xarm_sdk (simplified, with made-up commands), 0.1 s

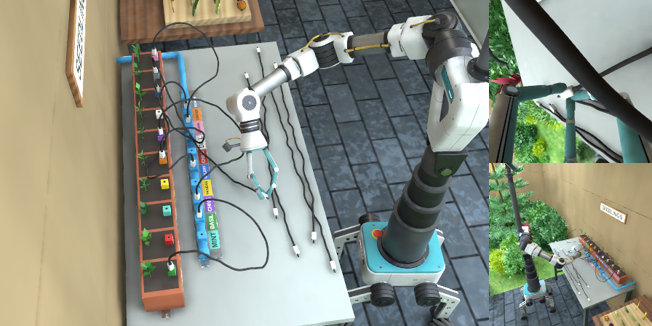R 554 82 857, -19 69 -69, -45 -69 -57, 9, tips 0 -13 198, -3 8 194, -9 5 197. Base. Camera 617 1095 2294, 0 -62 -78, -100 0 0
arm.set_servo_cartesian([553.6, 82.2, 857.0, -140.7, 26.3, -12.9])
arm.set_gripper_position(41)
arm.move_thumb(0.0, -13.3, 197.6)
arm.move_index(-3.2, 7.9, 194.4)
arm.move_middle(-8.8, 5.1, 197.3)
base.move(0.0, 0.0, 0.0)

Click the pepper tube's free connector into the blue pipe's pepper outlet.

arm.set_servo_cartesian([551.7, 79.1, 884.2, -140.7, 26.2, -13.0])
arm.set_gripper_position(204)
arm.move_thumb(0.0, 19.3, 183.9)
arm.move_index(-27.1, -15.3, 176.5)
arm.move_middle(28.3, -15.9, 176.1)
